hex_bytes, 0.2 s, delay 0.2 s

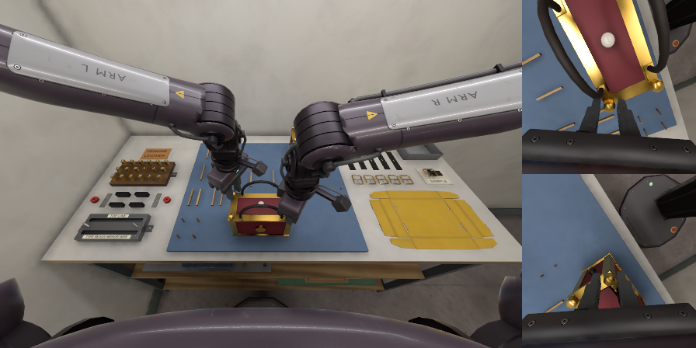R 83 443 227, 0 100 0, -51 0 -86, 24. L -80 443 301, 0 100 0, -51 0 -86, 24. Base. Head 0 50. Camera 588, 0 77 64, 100 0 0

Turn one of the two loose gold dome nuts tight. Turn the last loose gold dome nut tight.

7F97F978A7F37FD29EC787FE80D7897F97F929CC75800800800800800
